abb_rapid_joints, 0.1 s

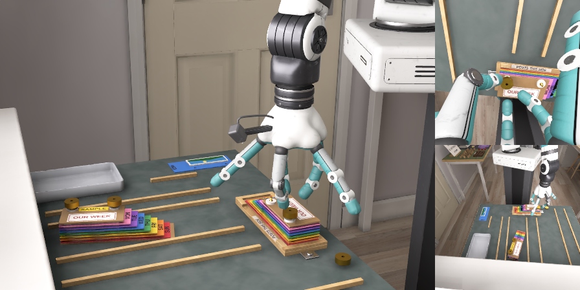R joints -53 30 126 0 23 167, 305 329 856, 0 0 -100, -41 -91 0, 36, tips 0 -26 146, 113 -37 129, 15 21 147, -16 21 146, -113 -36 129. Torso joints 711. Base. Camera 386 1228 1264, 4 -94 -34, -100 -4 0
MoveAbsJ [-53.2,30.2,126.4,0.1,23.3,167.5], vmax, fine, tool0;
g_MoveTo 36.1;
Set_thumb [0.0,-26.2,146.5];
Set_index [113.1,-37.0,128.9];
Set_middle [15.0,20.6,146.6];
Set_ring [-15.8,21.2,146.3];
Set_little [-112.6,-36.3,129.0];
Set_torso [711.3];
Set_base [0.0,0.0,0.0];

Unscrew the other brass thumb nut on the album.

MoveAbsJ [-53.3,30.6,126.3,0.1,23.0,167.4], vmax, fine, tool0;
g_MoveTo 37.0;
Set_thumb [0.0,-26.6,146.5];
Set_index [112.8,-36.7,129.1];
Set_middle [14.4,20.1,146.4];
Set_ring [-16.6,21.4,146.4];
Set_little [-112.2,-36.5,129.4];
